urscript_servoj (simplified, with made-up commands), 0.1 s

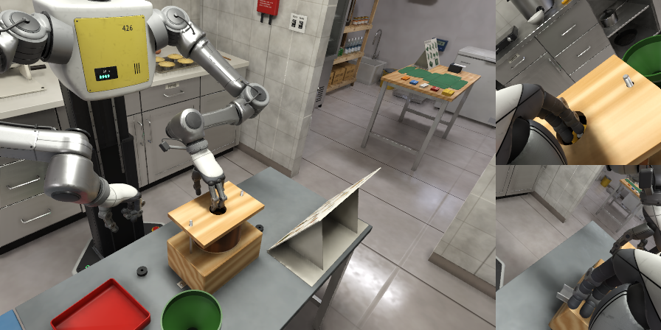R joints 57 71 -71 119 107 -50 -54, 501 -223 264, 0 0 -100, -18 98 0, 35, tips 14 25 134, 26 77 136, 7 76 135, -11 44 71. L joints 50 31 -77 119 17 -94 93, 549 16 240, 0 0 -100, -100 0 0, 68, tips 12 -9 134, 25 -93 135, 6 -92 135, -11 -44 71. Torso joints 889. Base. Camera 1099 -468 865, -53 64 -56, 72 69 10
right: servoj([0.9863, 1.2370, -1.2459, 2.0692, 1.8692, -0.8752, -0.9411])
right: rq_move(168)
right: set_thumb([0.014, 0.025, 0.134])
right: set_index([0.026, 0.077, 0.136])
right: set_middle([0.007, 0.076, 0.135])
right: set_ring([-0.011, 0.044, 0.071])
left: servoj([0.8775, 0.5466, -1.3452, 2.0729, 0.3011, -1.6345, 1.6184])
left: rq_move(89)
left: set_thumb([0.012, -0.009, 0.134])
left: set_index([0.025, -0.093, 0.135])
left: set_middle([0.006, -0.092, 0.135])
left: set_ring([-0.011, -0.044, 0.071])
set_torso([0.889])
set_base([0.000, 0.000, 0.0000])

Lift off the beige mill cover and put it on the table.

right: set_middle([0.007, 0.077, 0.135])
left: rq_move(106)
left: set_thumb([0.013, -0.013, 0.134])
left: set_index([0.025, -0.088, 0.135])
left: set_middle([0.006, -0.088, 0.135])
left: set_ring([-0.011, -0.044, 0.072])
